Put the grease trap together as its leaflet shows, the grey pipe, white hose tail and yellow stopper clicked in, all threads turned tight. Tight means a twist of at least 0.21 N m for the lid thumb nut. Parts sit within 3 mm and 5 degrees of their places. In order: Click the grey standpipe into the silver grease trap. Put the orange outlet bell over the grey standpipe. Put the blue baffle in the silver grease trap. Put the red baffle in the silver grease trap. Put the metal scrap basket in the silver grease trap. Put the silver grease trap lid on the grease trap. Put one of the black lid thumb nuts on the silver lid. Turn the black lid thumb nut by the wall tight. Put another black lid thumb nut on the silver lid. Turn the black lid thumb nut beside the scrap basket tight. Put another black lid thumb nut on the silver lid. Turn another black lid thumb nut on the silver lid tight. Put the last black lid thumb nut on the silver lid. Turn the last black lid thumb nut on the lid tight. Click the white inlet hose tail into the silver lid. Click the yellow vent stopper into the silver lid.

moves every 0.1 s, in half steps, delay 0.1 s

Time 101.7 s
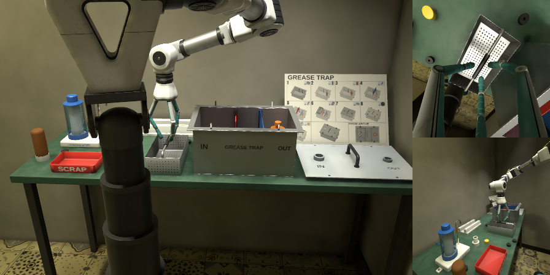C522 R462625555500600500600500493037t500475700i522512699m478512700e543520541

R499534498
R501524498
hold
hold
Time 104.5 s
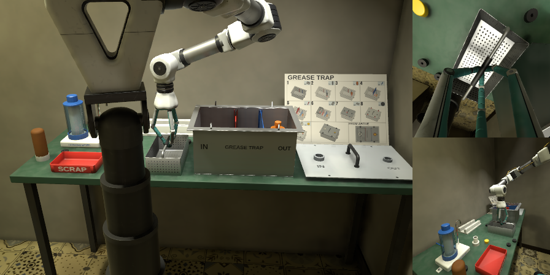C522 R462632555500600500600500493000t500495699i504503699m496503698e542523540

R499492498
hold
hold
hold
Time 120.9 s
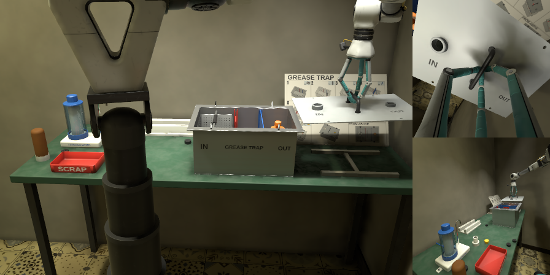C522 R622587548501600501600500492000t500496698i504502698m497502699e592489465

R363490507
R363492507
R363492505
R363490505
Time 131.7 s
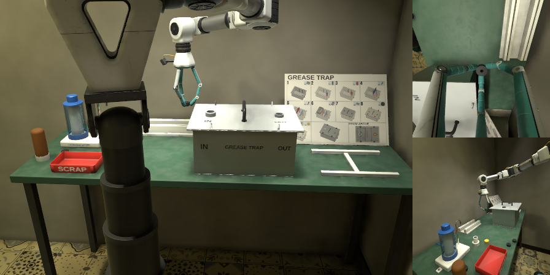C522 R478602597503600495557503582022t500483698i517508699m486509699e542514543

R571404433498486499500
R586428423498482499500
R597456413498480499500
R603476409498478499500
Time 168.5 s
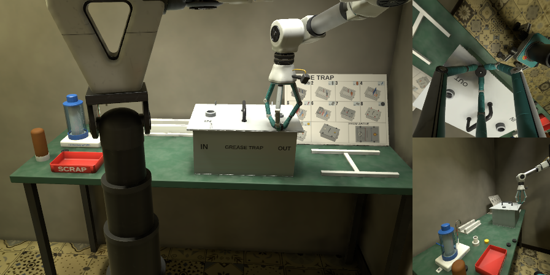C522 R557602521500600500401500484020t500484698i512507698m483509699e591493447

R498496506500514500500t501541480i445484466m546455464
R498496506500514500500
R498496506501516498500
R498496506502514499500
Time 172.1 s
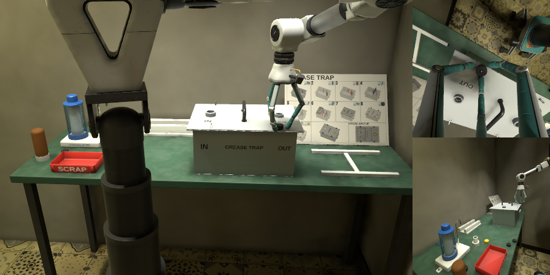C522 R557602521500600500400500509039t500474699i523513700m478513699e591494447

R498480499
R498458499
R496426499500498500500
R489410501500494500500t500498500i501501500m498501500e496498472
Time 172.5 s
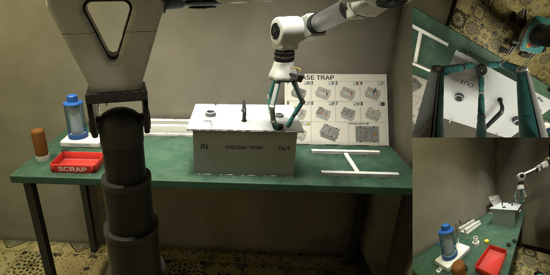C522 R557599521500600500400500509039t500474699i523513700m478513699e591493445

R473420509500476500500
R449444517500456500500
R426472525500434500500
R408488532498418499500e511506586
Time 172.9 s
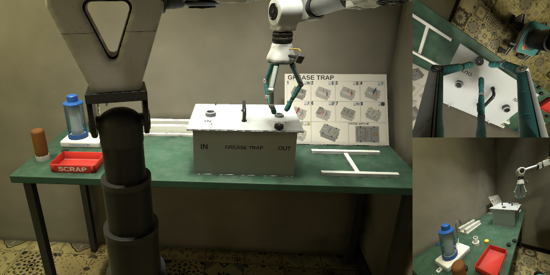C522 R552585523500600501400500492042t500472699i524514700m476514699e591493447

R396496535500410500500
R392498536500406500500
R386498534500404500500
R381498531500404500500
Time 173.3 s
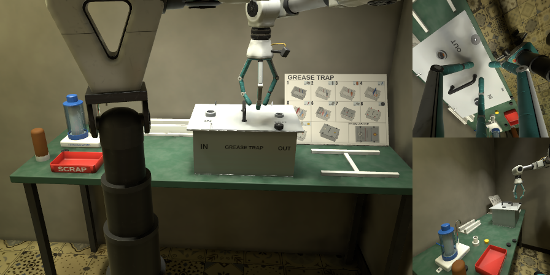C522 R537585528500600500414500449042t500472699i524514700m476514699e592494461

R375498529500404500500
R371498528500406500500
R367498522500406500500
R364498517500406500500
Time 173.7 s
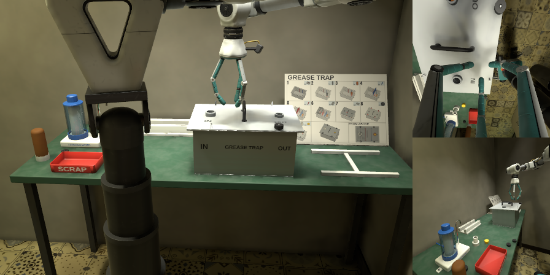C522 R514585535500600500463500407042t500472699i524514700m476514699e586496493

R365498507500406500500e434510637
R365498499501406502500e424502628
R368498487501406502500
R371498480499404502500
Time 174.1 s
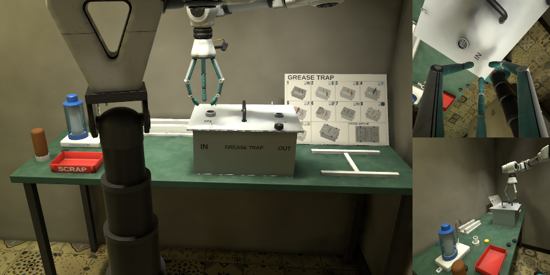C522 R494585537501600500511500401042t500472699i524514700m476514699e576497513

R373498472500404500500
R373498470500406500500
R376498469500406500500
R380498468499406502500e386502578
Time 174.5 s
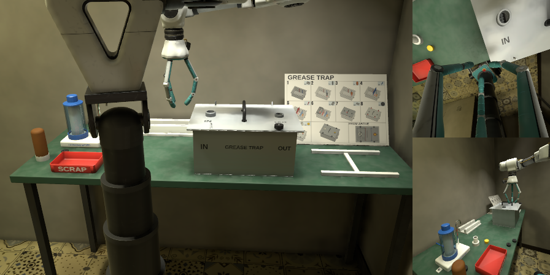C522 R472585534501600500564500423042t500472699i524514700m476514699e558498534

R384498471499406502500e387498568
R387500472499406502500
R393510474500408500500
R401524476500412500500
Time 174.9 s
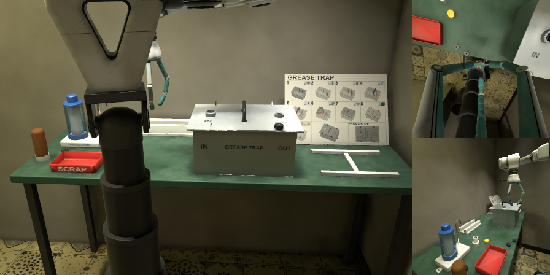C522 R451585530500600500595500469042t500472699i524514700m476514699e536498548

R416552480500424500500
R434578485499440502500
R457606490501462502500e455556504
R477622493501478502500e472562496
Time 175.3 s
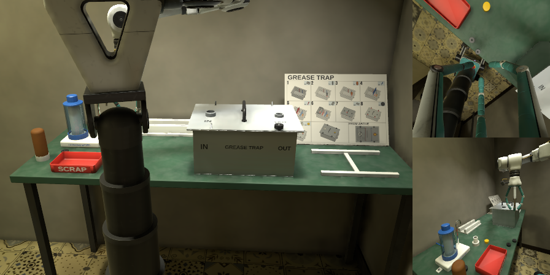C522 R436593527501600500599499516042t500472699i524514700m476514699e517503554

R491630495
R497632495
R499628498
R499618498
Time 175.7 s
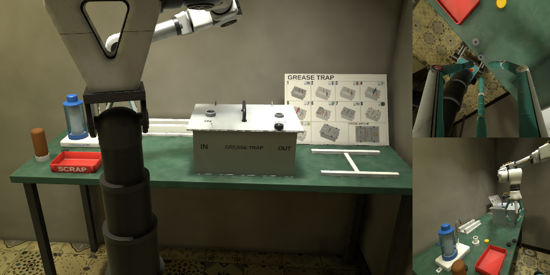C522 R433615526501600500597499526042t500472699i524514700m476514699e512515553

R499594498
R499568498
R499538498
hold
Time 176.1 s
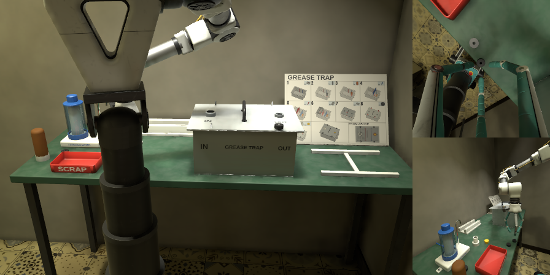C522 R433633526500600500597500526042t500472699i524514700m476514699e510525551

hold
hold
hold
R499514498
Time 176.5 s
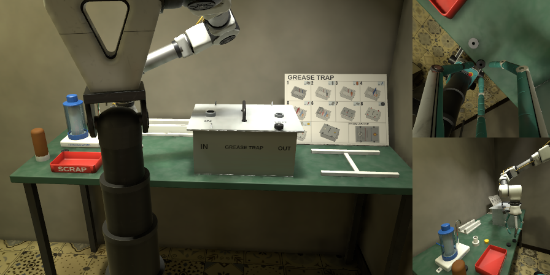C522 R433635526500600500597500526042t500472699i524514700m476514699e510526550

R499532496
R499546496
R497548495
R499546498e491520493
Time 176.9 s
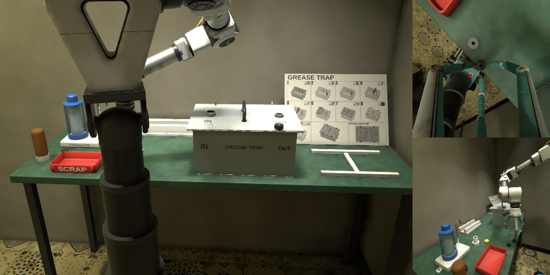C522 R433639526500600500597500526042t500472699i524514700m476514699e509529550

R499540498
R500526500
hold
R499502498
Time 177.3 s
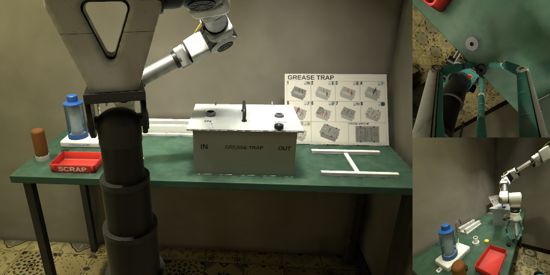C522 R433647526500600500597500526042t500472699i524514700m476514699e507532548

Rt500502500i498498500m502499500
Rt500508500i493496500m506496500
Rt500511500i490494500m509494500
Rt500510500i491495500m509494500
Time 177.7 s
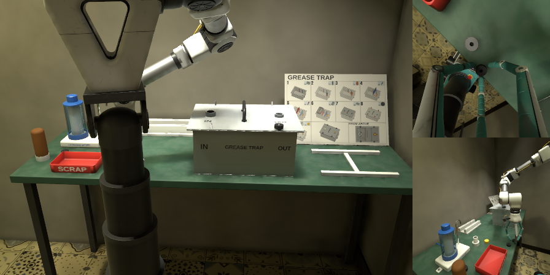C522 R433647526500600500597500526036t500476699i521512700m478513699e507532548

Rt500503499i494497498m505497499
Rt500508497i488493495m511494496
Rt500514494i480488491m519490492
Rt500515495m520490492
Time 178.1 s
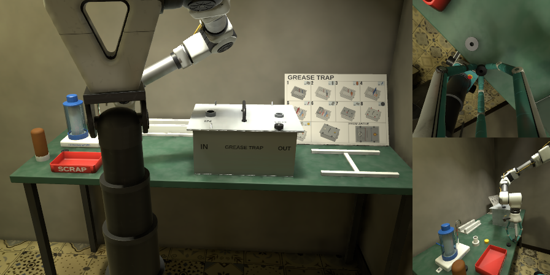C522 R433647526500600500597500526023t500482699i515509699m484509699e507532548

hold
Rm519489492
hold
hold
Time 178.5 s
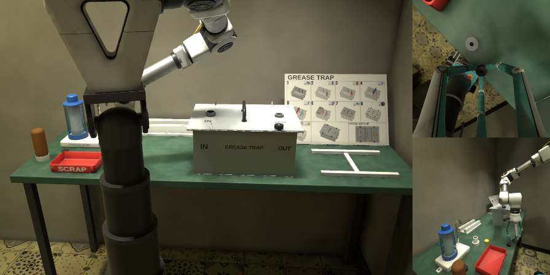C522 R433647526500600500597500526022t500483698i515509699m485509699e507532548

R499480498
R499460498
R498430499
R499410498
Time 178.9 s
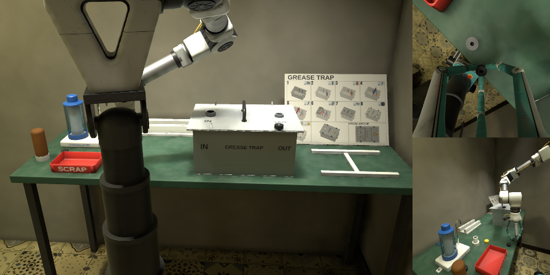C522 R433645526500600500597500526022t500483698i515509699m484509699e508531549

R499388498
R499374498
R502366501500496500500
R509364507498494499500e531418515
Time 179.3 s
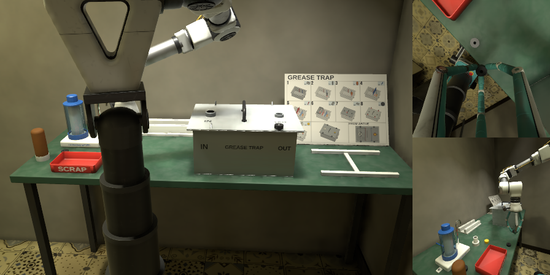C522 R433627526500600501597500526022t500483698i515509699m485509699e511522552

R526372520499484498500
R541382537499474498500
R564406554501462498500
R582428569500452500500
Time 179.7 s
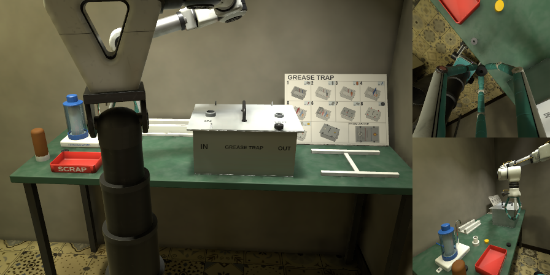C522 R436605529500600500594500533021t500483698i515509699m485509699e518508554

R594454579500444500500
R599474584498440499500
R600484587499440498500
R599488589501440498500e596474448
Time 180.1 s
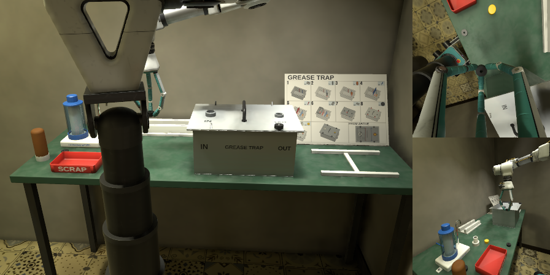C522 R454595544499600500577501564022t500483698i515509699m485509699e542498545

R600488587501440498500
R602488587501438498500
R602488587501438498500
R601488589501438498500
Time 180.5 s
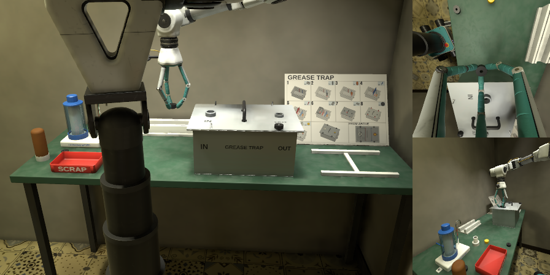C522 R470594557500600500553500585022t500483698i515509699m485509699e552495539

R602488587501438498500
R600488587502438499500
R602488587502438501500e537496465
R600488587500440500500e529492473
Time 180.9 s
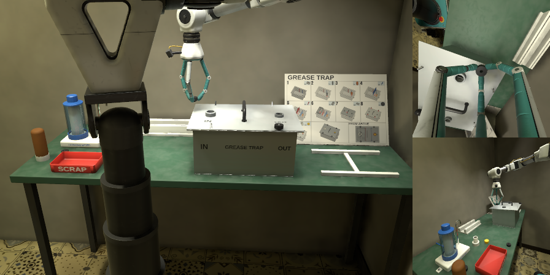C522 R488592573500600500519500598022t500483698i515509699m485509699e562494531

R597490584501442498500
R585494574501448498500
R562506553502460499500
R537518529502476501500
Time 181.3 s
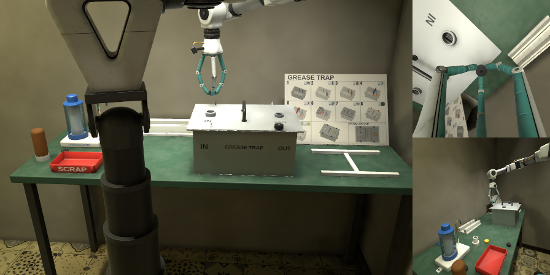C522 R505591587500600500485500599022t500483698i515509699m485509699e566493527

R516518511502488499500
hold
hold
R497498497500500500500
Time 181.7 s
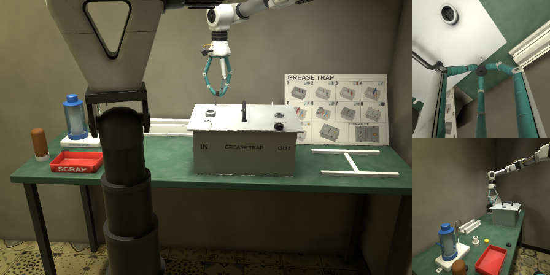C522 R510594591500600500474500597021t500483698i515509699m485509699e566495527

hold
Rt500512496i481488492m520489492
R497498497
R489502488
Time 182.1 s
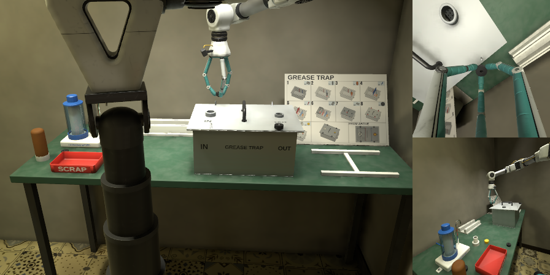C522 R510594591500600500474500597022t500483698i515509699m485509699e566495527

R479506477
R476514474
R479518479
R487522488
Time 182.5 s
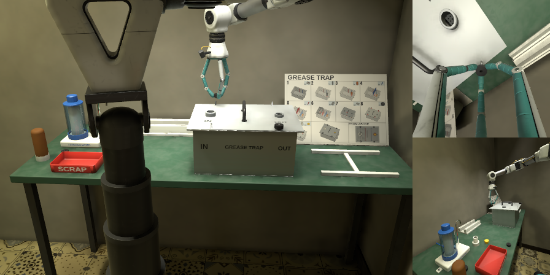C522 R508595589500600500474500597022t500483698i515508699m485509699e566495527

R494520492
R499514496
hold
hold
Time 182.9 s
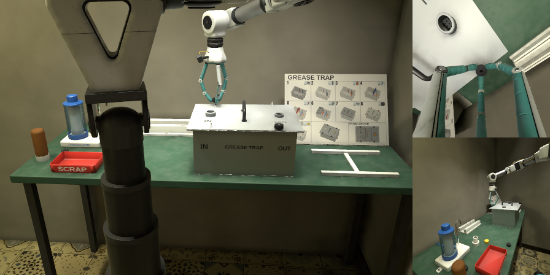C522 R506599588500600500474500597022t500483698i515508699m485509699e565497528

hold
hold
hold
Rm519488491
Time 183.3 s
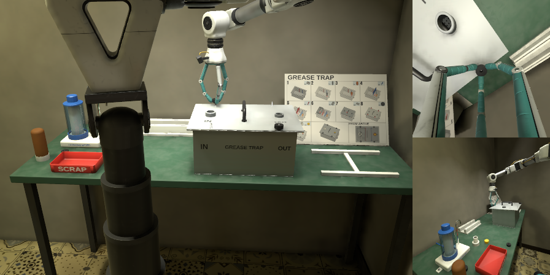C522 R506600588500600500474500597022t500483698i515508699m485509699e565497528

R497496497
hold
hold
R499500498
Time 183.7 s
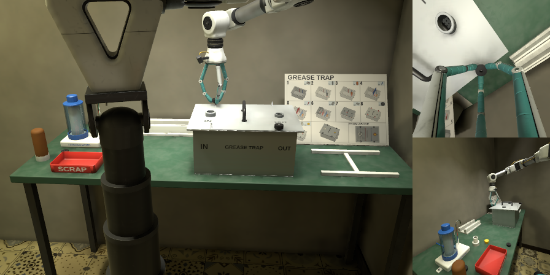C522 R506599588500600500474500597022t500482698i515508699m485508698e565497528

R499504498
R499508498
R499506498500506500500
R499504498500544500500
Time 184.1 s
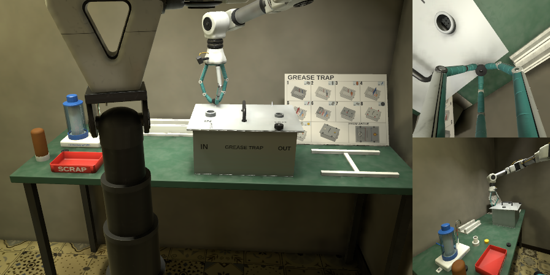C522 R506600588500600500474500597022t500482698i515508699m485508698e565497528

R499500498500586500500
R499498496500620500500e500500500
R497498495500632500500
R497498497500634500500
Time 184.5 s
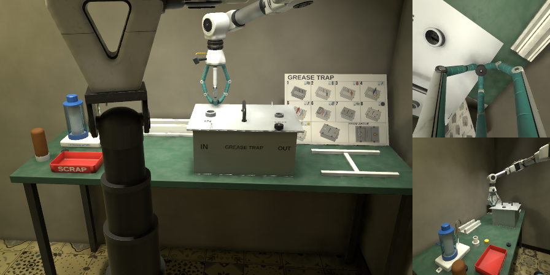C522 R506601588500600500514500599022t500483698i515508699m485508698e565498528

R497498497500634500500
R499498498500634500500e500502500
R499498498500634500500
R497498497502634501500i480490492m518488492
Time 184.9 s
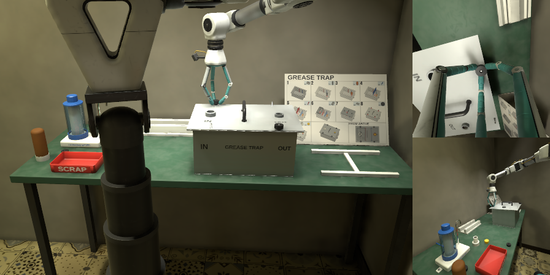C522 R506601588500600500581500559022t500483698i515508699m485508698e565498528

R497498497502634501500e500502500
R497498497500634500500
R497498497500634500500
R497498497500634500500
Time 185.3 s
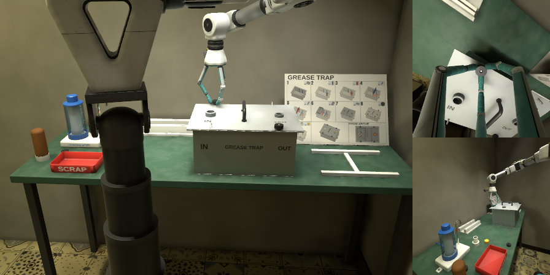C522 R506601588500600500599500483022t500483698i515508699m485508698e565497528

R497498497500634500500e500500500
R497498497500636500500
R497498497500636500500
R497498497500634500500
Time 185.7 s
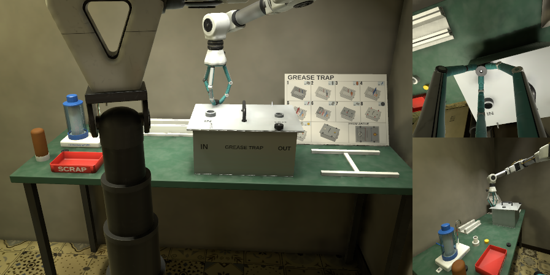C522 R506601588500600500557500418022t500483698i515508699m485508698e565497528

R499498498500634500500e500502500
R499498498500634500500
R499498498500634500500
R499498498500634500500
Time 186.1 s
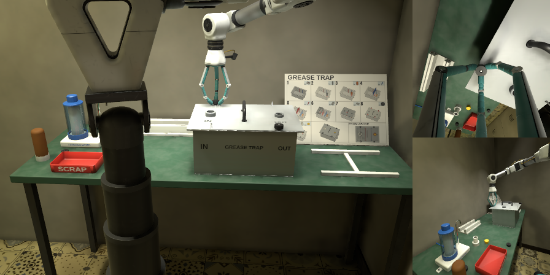C522 R506601588500600500471500404022t500483698i515508699m485508698e565497528

R499498498500634500500e500500500
R499498498500636500500
R499498498500636500500
R499498498500634500500
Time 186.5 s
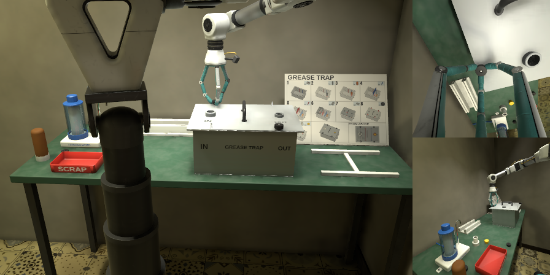C522 R506601588500600500416500446022t500482698i515508699m485508698e565497528

R499498498500634500500e500502500
R499498498500634500500
R499498498500628500500t500510498i485492495m513491495
R499498498500590500500t500503499i495497498m505497498
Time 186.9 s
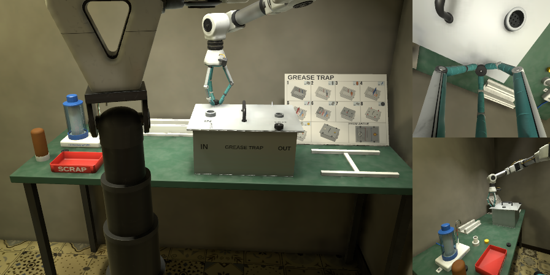C522 R506601588500600500403500523022t500482698i515508699m485508698e565497528

R499498498500548500500t500499500i501500500m500501500
Ri501501500m499501500
R499498498500498500500t500498500i501501500m498500500
R499498498500456500500
